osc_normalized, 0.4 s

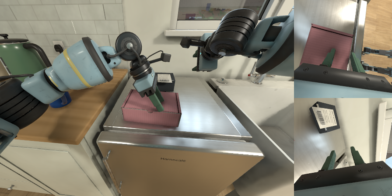R 721 -154 193, 85 1 -53, 53 2 85, 48. L 555 -10 89, -6 -50 -86, -100 4 4, 48. Base. Camera 247 9 321, 82 8 -57, 10 -100 0

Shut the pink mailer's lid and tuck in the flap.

[0.000, 0.000, 0.000, 0.000, 0.000, 0.000, 0.14, 0.001, 0.000, -0.057, 0.000, 0.000, 0.000, 0.13, 0.000, 0.000, 0.000]
